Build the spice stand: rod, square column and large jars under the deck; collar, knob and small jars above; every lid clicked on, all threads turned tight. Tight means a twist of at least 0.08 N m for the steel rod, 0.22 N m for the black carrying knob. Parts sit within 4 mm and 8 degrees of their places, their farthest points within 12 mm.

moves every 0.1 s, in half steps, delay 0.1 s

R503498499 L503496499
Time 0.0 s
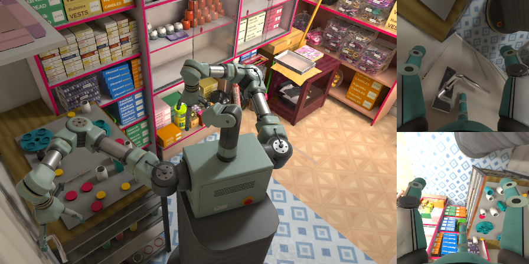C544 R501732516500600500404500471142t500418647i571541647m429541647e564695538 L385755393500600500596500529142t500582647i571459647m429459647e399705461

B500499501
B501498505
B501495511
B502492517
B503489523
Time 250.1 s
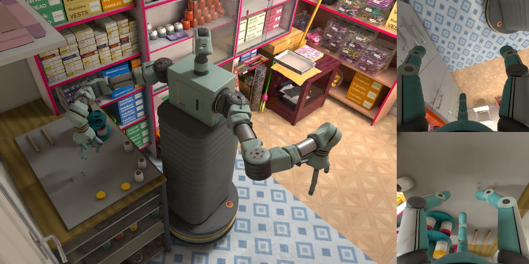C544 R383781498500600501403500477055t500465646i531518646m469517647e380740566 L622755451500600500424500565142t500582647i571459647m429459647e559705427

R554540373498490499500e557540370
R554540373499490502500e566536370
R553540375499490502500e575534374
R550540386499492502500e579530385
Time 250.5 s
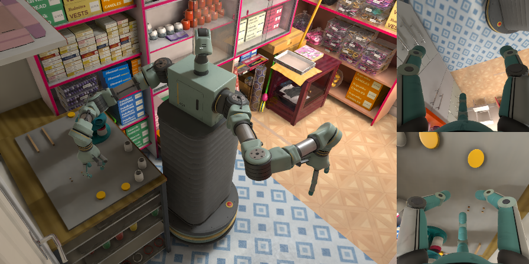C544 R391787480500600501404501472055t500465646i531518646m469517647e387744550 L623755451500600500424500565142t500582647i571459647m429459647e559705427

R542542403497492501500
R529544434
R515542465
R505530489
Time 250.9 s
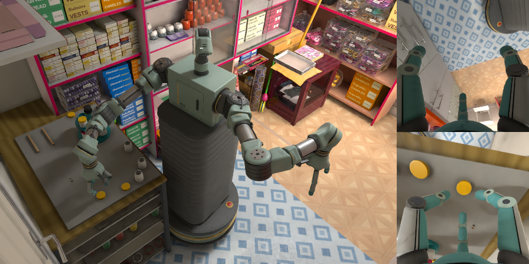C544 R397794464500600501405500468055t500465646i531518646m469517647e398749534 L623755451500600500424500565142t500582647i571459647m429459647e559704427

hold
hold
R500498504
hold
hold
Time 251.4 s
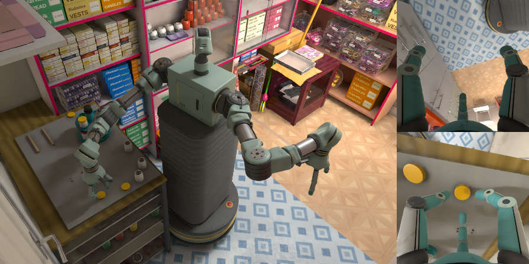C544 R397797463500600500405500468055t500465646i531518646m469517647e401751533 L622755451500600500424500565142t500582647i571459647m429459647e559704427

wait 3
R500498504
R499498506
hold
hold
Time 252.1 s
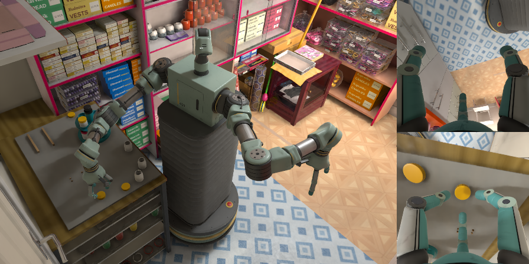C544 R397797463500600500405500468055t500465646i531518646m469517647e400751533 L623755451500600500424500565142t500582647i571459647m429459647e559704427

hold
hold
R501514503
R501532503
R501546503
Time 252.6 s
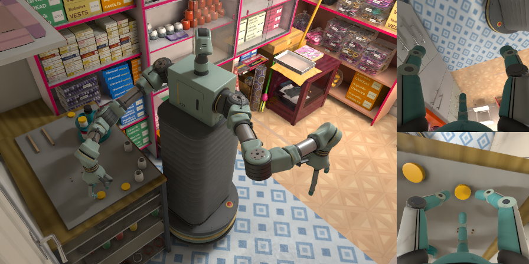C544 R397798463500600500405500468055t500465646i531518646m469517647e400751533 L623755451500600500424500565142t500582647i571459647m429459647e559704427

R500546504
R500542504500500500500e513532495
R500536504
hold
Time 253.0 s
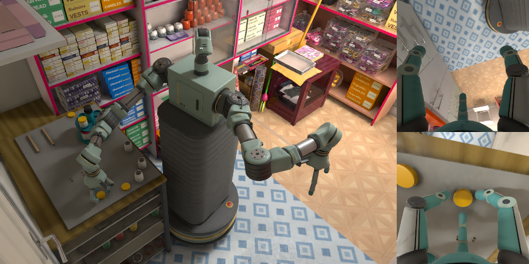C544 R397806464500600500405500468055t500465646i531518646m469517647e402756534 L623755451500600500424500565142t500582647i571459647m429459647e559704427

R500510504
hold
hold
hold
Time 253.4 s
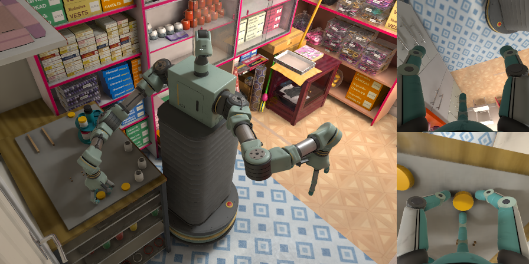C544 R397809464500600500405500468055t500465646i531518646m469517647e403759534 L622755451500600500424500565142t500582647i571459647m429459647e559705427

hold
Rt500508500i493496500m508496500
Rt500511500i490494500m511494500
Rt500511500i490494500
Rt500507498i491495497m510494496
Rt500517492i478487488m524487487
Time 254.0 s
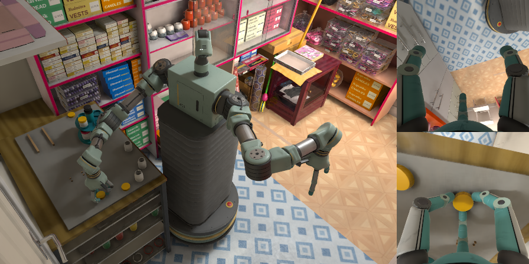C544 R397809464500600500405500468038t500474647i524514647m476513647e403759534 L623755451500600500424500565142t500582647i571459647m429459647e559705427

Rt500527485i466480476m535480475
R503488504500496500500t500529484i464480474m535480474
R510470507500490500500
R526454519500480500500
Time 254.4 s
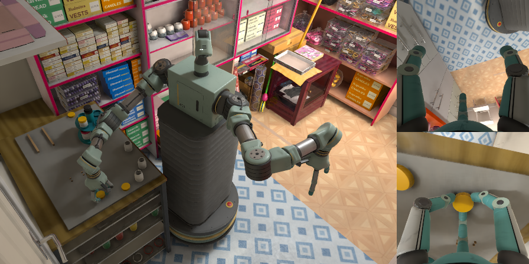C544 R397809464500600500405500468033t500476645i522512645m479512645e403759534 L623755451500600500424500565142t500582647i571459647m429459647e559705427

R550448535500468500500t500527485
R573448550500460500500
R589448560500456500500
R598446564500454500500
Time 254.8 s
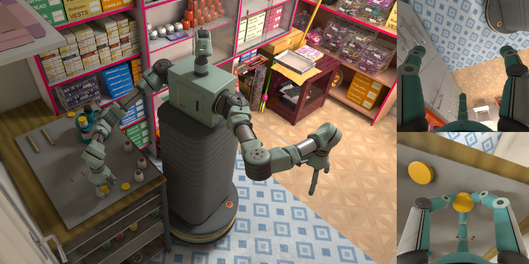C544 R404802467500600500411500455033t500476645i522512645m479512645e399756537 L623755451500600500424500565142t500582647i571459647m429459647e559705427

R600446565501454498500e476474517
R601446566501454498500e480470508
R600448565501454498500e487466500
R594450563503458499500e490464493
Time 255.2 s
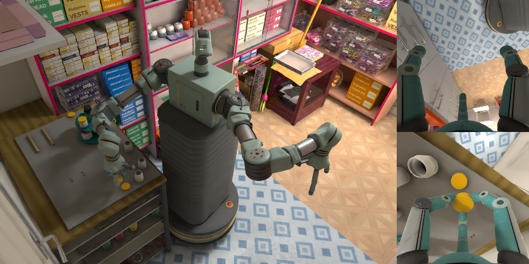C544 R419793477500600499425499434033t500476645i522512645m479512645e394752541 L623755451500600500424500565142t500582647i571459647m429459647e559705427

R584454556503462499500
R571462547503468499500
R555470537501474498500
R536478526501482498500
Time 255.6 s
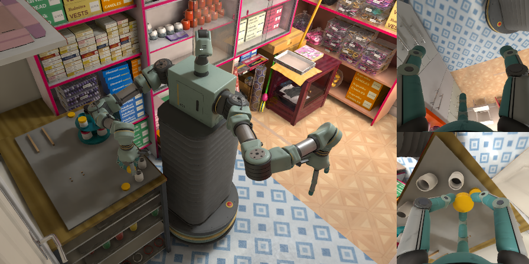C544 R433786486500600500442500419033t500476645i522512645m479512645e393746540 L623755451500600500424500565142t500582647i571459647m429459647e559705427

hold
hold
hold
hold
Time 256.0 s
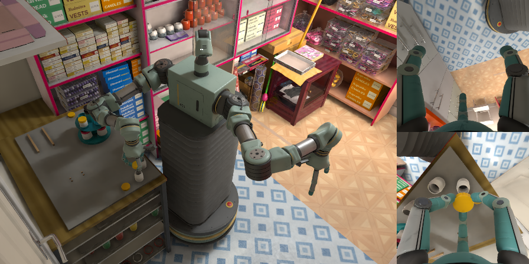C544 R438784489500600500448501414033t500476645i522512645m479512645e393744539 L622755451500600500424500565142t500582647i571459647m429459647e558705427

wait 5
R501520503
R503542504
R503562504e517566510
R503564504e520572514
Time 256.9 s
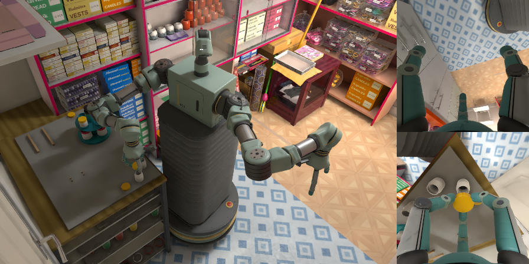C544 R438786489500600501448501415033t500476645i522512645m479512645e393746539 L623755451500600500424500565142t500582647i571459647m429459647e559705427

R500556504497500501500
R500542504
R500526504
hold
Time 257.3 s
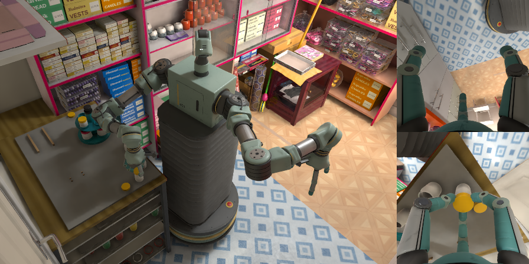C544 R438796489500600500448500415033t500476645i522512645m479512645e396756542 L622755451500600500424500565142t500582647i571459647m429459647e559705427

hold
hold
hold
R499508502
R499520502i464481475m535480476
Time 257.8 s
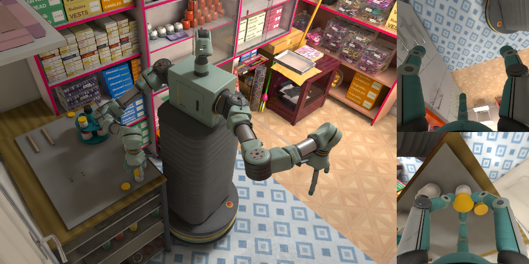C544 R438798489500600500448500415033t500476645i522512645m479512645e396758542 L623755451500600500424500565142t500582647i571459647m429459647e559705427

R499528502
R501528503
R500528504
Ri466480476m535479474
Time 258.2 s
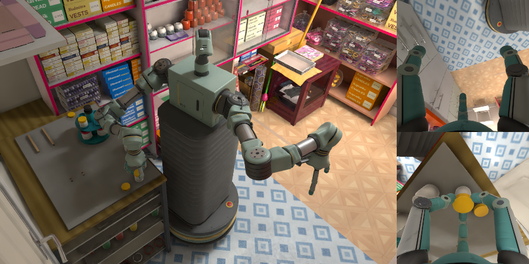C544 R438800489500600499448499414033t500477645i521513645m478513645e397759543 L623755452500600500424500565142t500582647i571459647m429459647e558705427

hold
hold
R500522504
hold
R500506504
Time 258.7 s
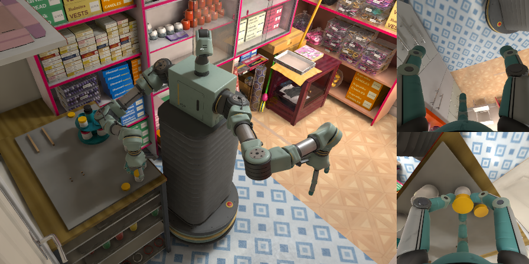C544 R438800489500600499448499415033t500476645i521511644m478512645e397760543 L623755451500600500424500565142t500582647i571459647m429459647e558705427

R500480504e497484492
R500444504e486450482
R500400504501498498500e477412474
R498366508500498500500e469378472
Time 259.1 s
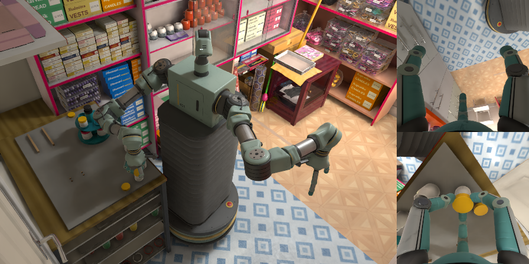C544 R438797489500600500448500415033t500476645i522511644m478512645e396758542 L622755451500600500424500565142t500582647i571459647m429459647e558705427

R498352514500496500500
R490358531
R479370554
R466394581500498500500
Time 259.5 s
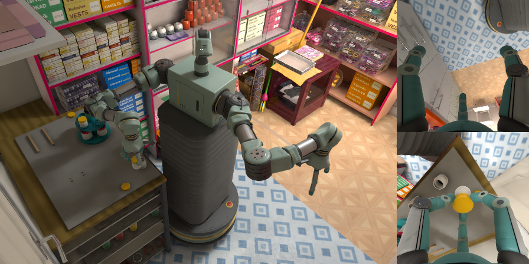C544 R438774491500600500450499414033t500476645i522511644m478512645e391737539 L623755451500600500424500565142t500582647i571459647m429459647e559705427

R456422607
R448450624500496500500
R445470633e450456633
R444480635503496499500
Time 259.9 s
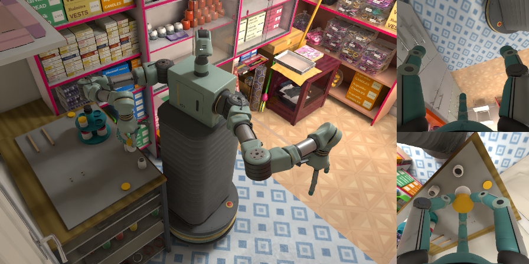C544 R431762507500600499451499413033t500476645i522511644m478512645e383722552 L622755451500600500424500565142t500582647i571459647m429459647e558705427

R444484637
R444486637503498499500
R444486637500498500500e485502666
R444488637e501494675
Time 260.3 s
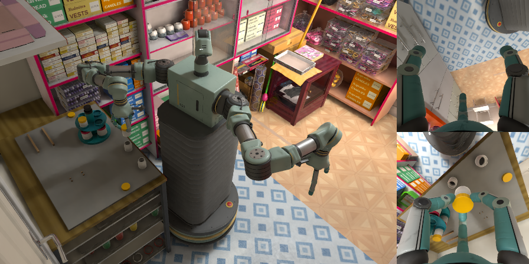C544 R422760529500600500452500412033t500476645i522511644m478512645e376717576 L623755451500600500424500565142t500582647i571459647m429459647e559705427

R444488637500496500500
R440488635
R436486634
R425486624502498501500
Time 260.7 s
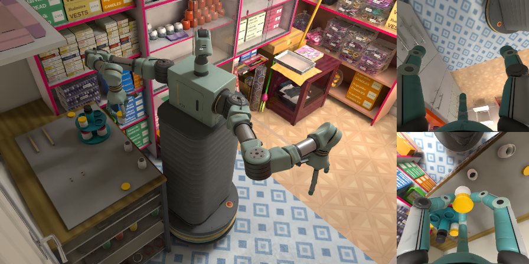C544 R412758550500600499454499411033t500476645i522511644m478512645e378717606 L622755452500600500424500565142t500582647i571459647m429459647e559705427

R412488615502498501500
R397488600
R383488584502498501500
R373492568501496503500
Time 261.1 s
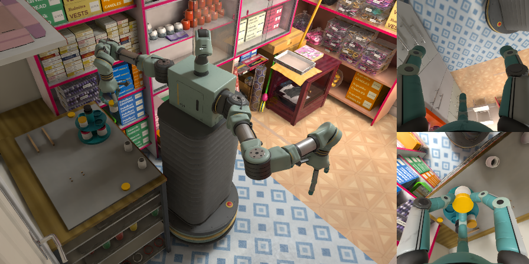C544 R398756568501600499454500411033t500476645i522511644m478512645e388718633 L622754452500600500424500565142t500582647i571459647m429459647e558705427

R368500554
R382520543
R407548533
R441566523i465483476m535479475
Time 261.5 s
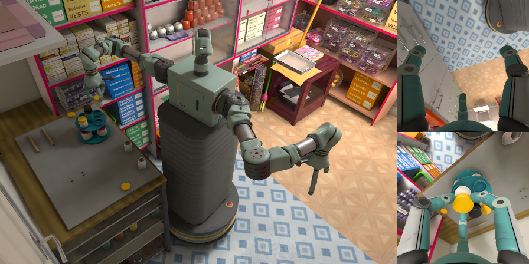C544 R378757577500600500456500410033t500476645i522511644m478512645e394718642 L622754451500600500424500565142t500582647i571459647m429459647e558705427

R470566512
R489550504
hold
hold
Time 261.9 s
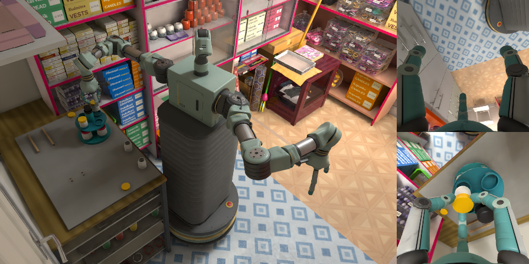C544 R372767579500600500456500410033t500476645i521512644m478512645e396719644 L622754452500600500424500565142t500582647i571459647m429459647e558705427

R502500501
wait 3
Ri466481477
hold
hold
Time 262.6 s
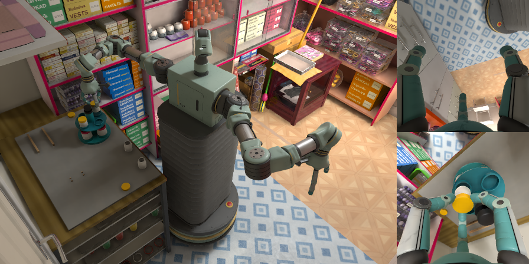C544 R372768579500600500456500410033t500476645i521512644m478512645e396719645 L622754452500600500424500565142t500582647i571459647m429459647e558705427

hold
hold
R503498499
hold
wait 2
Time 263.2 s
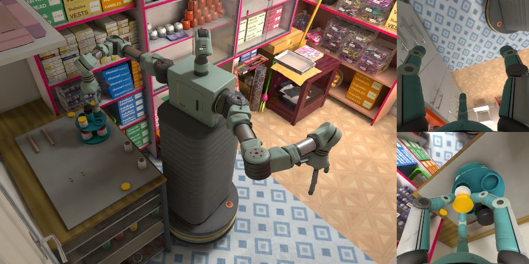C544 R373768579500600500456500410033t500476645i521512645m478512645e396719644 L622754452500600500424500565142t500582647i571459647m429459647e558705427

hold
R502510501
R502522501
R502530501501500498500
R502528501
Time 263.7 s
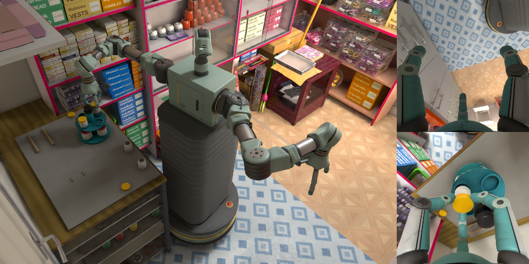C544 R373771578500600500456500410033t500476645i521512645m478512645e396719645 L622754452500600500424500565142t500582647i571459647m429459647e558705427

R499524502
R502522501
hold
hold
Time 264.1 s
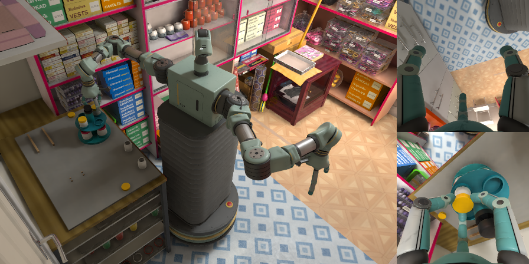C544 R373775578500600500456501410033t500476645i521512645m478512645e396719644 L622754452500600500424500565142t500582647i571459647m429459647e558705427

hold
hold
Rt500514494i481489491m520489490
R499498502t500501500i499500500m501500500
R499496502t500499500i501501500m499501500
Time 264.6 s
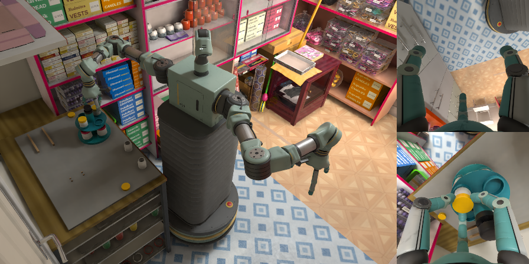C544 R373775578500600500456500410033t500476645i522512645m478512645e396719645 L622754452500600500424500565142t500582647i571459647m429459647e558705427

Rt500498500i502501500m498501500
R500496500t500497500i502501500m498501500
R502494501t500494500i505503500m495503500
R501486503t500493501i506504501m495504501
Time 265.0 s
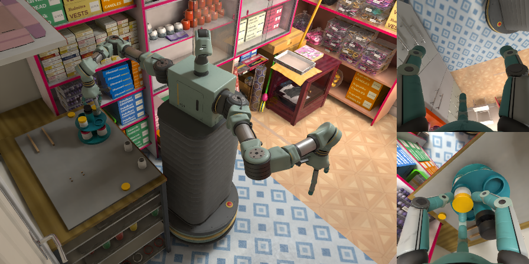C544 R373775578500600500456500410041t500472645i525513645m475514646e396719645 L622754452500600500424500565142t500582647i571459647m429459647e558705427

R501478503
R500464504m497502501
R498456510
R481454540500498500500t500499500i501501500
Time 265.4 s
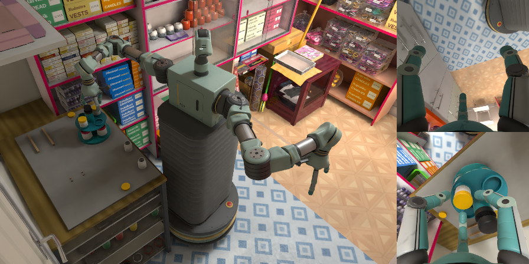C544 R373771579500600500456500410053t500466646i530517646m470517647e396719645 L622754452500600500424500565142t500582647i571459647m429459647e558705427

R461462572500496500500
R431484593500494500500
R407508593500494500500
R384528576500494500500
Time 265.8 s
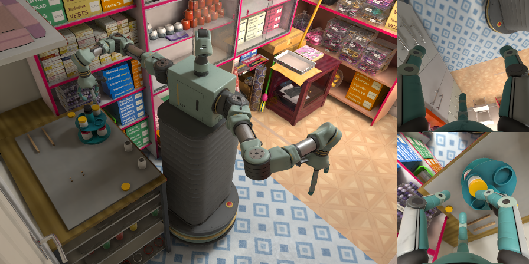C544 R366766589501600500458500409055t500465646i531517646m469518647e399718649 L622754452500600500424500565142t500582647i571459647m429459647e558705427

R370536555499494502500
R362542538499494502500
R361548531501494503500
R372564528501494503500
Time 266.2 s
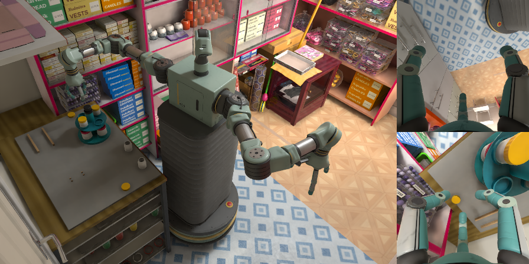C544 R345772598501600499461500408055t500465646i531517646m469518647e398719647 L622754452500600500424500565142t500582647i571459647m429459647e558705427

R389584525501494503500
R420600519
R447606513
R472592507
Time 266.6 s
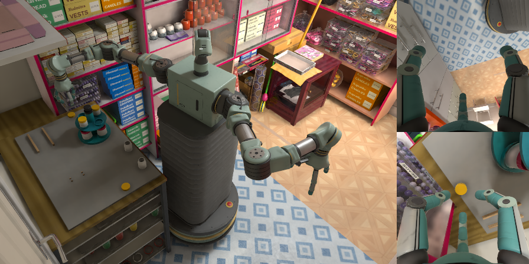C544 R328786602501600500463500407055t500465646i531517646m469518647e390722636 L622754452500600500424500565142t500582647i571459647m429459647e558705427

R488572503
R497542501
hold
hold
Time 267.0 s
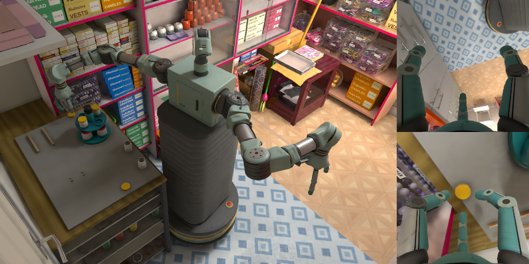C544 R325797602500600500464500407055t500465646i531517646m469518647e388726633 L622754452500600500424500565142t500582647i571459647m429459647e558705427

hold
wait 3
R502514501
R502532501
R502546501
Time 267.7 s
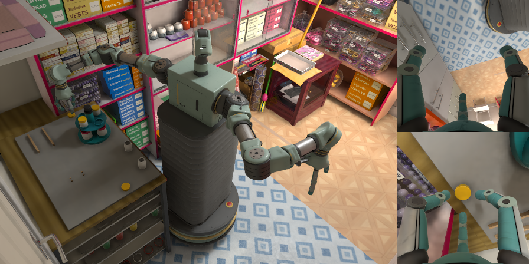C544 R325799603500600500464500407055t500465646i531517646m469518647e388726633 L622754452500600500424500565142t500582647i571459647m429459647e558705427

R503546499e493508488
R503542499
R503534499
R502522501
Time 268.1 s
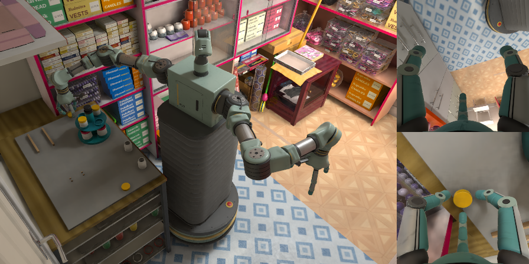C544 R325806602500600500464500407055t500465646i531517646m469518647e387728631 L622754452500600500424500565142t500582647i571459647m429459647e558705427

hold
hold
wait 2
Rt500508500i493496500m508496500
Rt500511500i490495500m511494500
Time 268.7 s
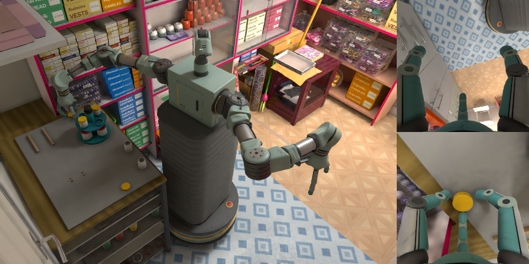C544 R325809602500600500464500407055t500465646i531517646m469518647e387728630 L622754452500600500424500565142t500582647i571459647m429459647e558705427

Rt500511500i490495500
Rt500507498i491495497m510494496
Rt500517492i478487488m524486487
Rt500527485i466480476m535480475
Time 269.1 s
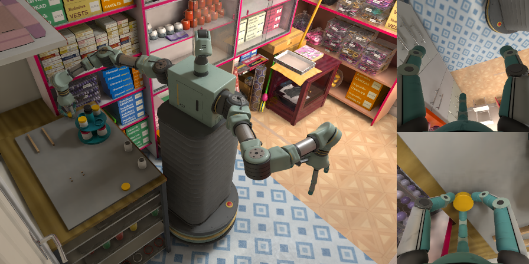C544 R325809602500600500464500407037t500474647i523514647m477514647e387728630 L622754452500600500424500565142t500582647i571459647m429459647e558705427

R502484501t500529484i465480475m535480474
R502458501
R502424501
R502392501m534479475
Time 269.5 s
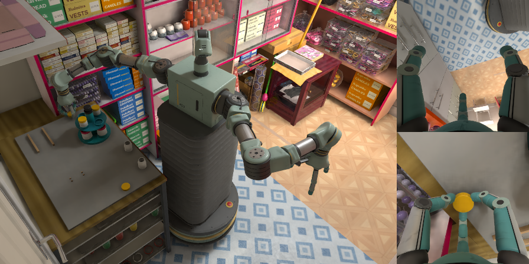C544 R325807602500600500464500407033t500476645i522512645m479513645e387728631 L622754452500600500424500565142t500582647i571459647m429459647e558705427

R502378501i465481475
R502376501
R502394501
R502418501
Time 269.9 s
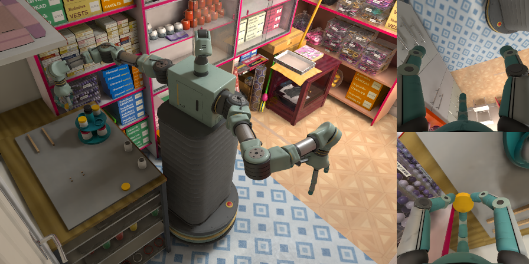C544 R325790602500600500463500407033t500476645i522512645m479513645e388724634 L622754452500600500424500565142t500582647i571459647m429459647e558705427

R502444501
hold
hold
hold
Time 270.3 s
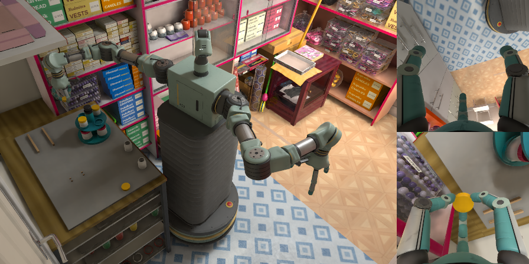C544 R325779602500600500464500407033t500476645i522512645m479513645e389722634 L622754452500600500424500565142t500582647i571459647m429459647e558705427

hold
B499501500
B494507500
B485518500
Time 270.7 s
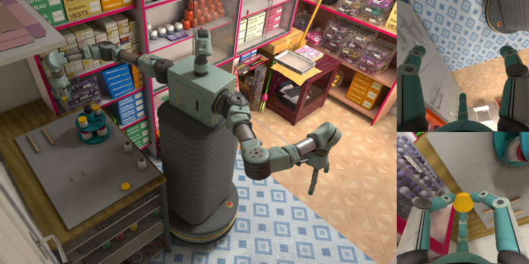C544 R325779602500600500464500407033t500476645i522512645m479513645e389722634 L622754452500600500424500565142t500582647i571459647m429459647e558705427

B474531501
B466540501
B462544501
B463542501
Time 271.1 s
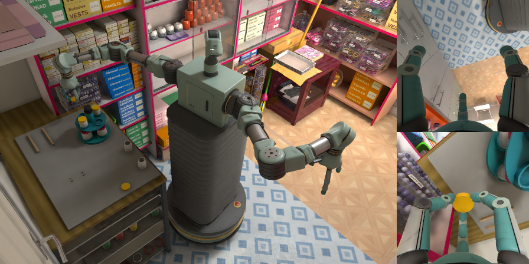C544 R341779602500600500464500407033t500476645i522512645m479513645e402722634 L639754452500600500424500565142t500582647i571459647m429459647e573705427

B470535501
B480523501
B492510500
hold
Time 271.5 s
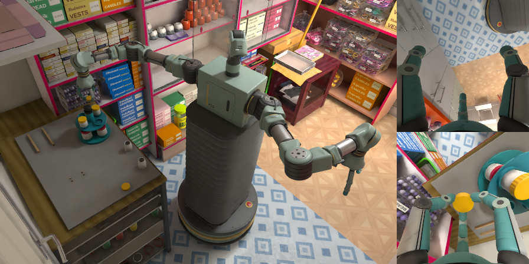C544 R360777602499600500464500407033t500476645i522512645m479513645e420722633 L658755452499600500424499565142t500582647i571459647m429459647e591705427

Ri465482475
hold
hold
hold
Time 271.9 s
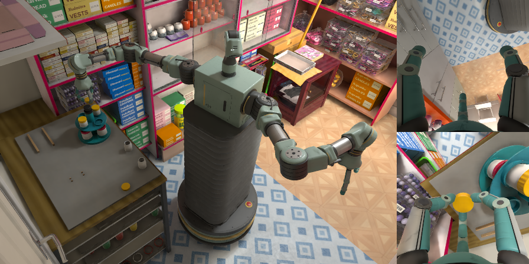C544 R357780602501600500464500407033t500476645i521513645m478512646e421722633 L654754452500600500424500565142t500582647i571459647m429459647e591705427

hold
hold
hold
hold
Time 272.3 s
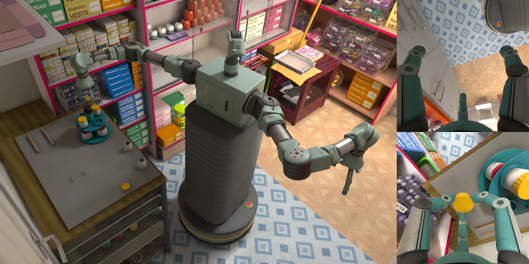C544 R358778602500600500464500407033t500476645i521513645m478512646e421722633 L656755452500600500424500565142t500582647i571459647m429459647e592705427

hold
hold
hold
R519484498
